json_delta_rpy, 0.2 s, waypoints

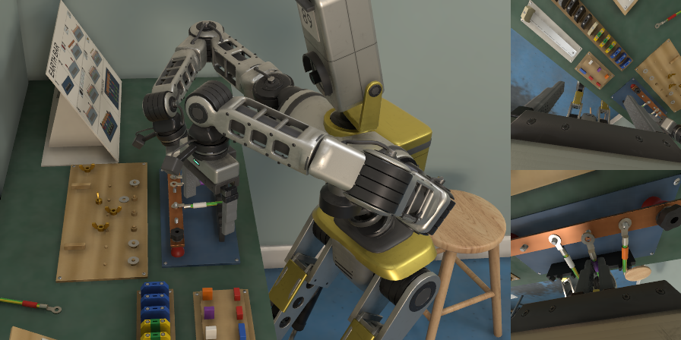R 207 -308 76, -30 20 -93, -49 -87 -3, 10. L 401 46 311, 0 0 -100, 0 -100 0, 110. Base. Camera 984 928 1152, -50 -64 -58, -81 59 4

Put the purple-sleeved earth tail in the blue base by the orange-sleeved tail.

{"right": {"position": {"x": -0.5, "y": 0.0, "z": -11.0}, "rotation": {"roll": -0.1, "pitch": -0.1, "yaw": 0.1}, "grip": 0.07}, "left": {"position": {"x": -0.2, "y": 0.1, "z": 0.1}}, "base": {"forward": -0.1, "left": 0.0, "turn_left": 0.0}}
